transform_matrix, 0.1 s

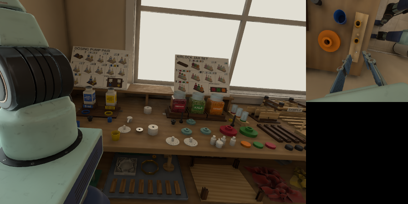R 344 253 940, 0 -1 -100, -89 -46 0, 42. Base. Camera -255 -218 1289, 94 -4 -35, -2 -100 8
matrix: 0.459 -0.888 0.000 0.344 -0.888 -0.459 -0.010 0.253 0.009 0.005 -1.000 0.940; gripper: 0.042
base: 0.000 0.000 0.000

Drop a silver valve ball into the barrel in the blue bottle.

matrix: 0.461 -0.888 0.000 0.347 -0.888 -0.461 -0.008 0.254 0.007 0.003 -1.000 0.918; gripper: 0.030
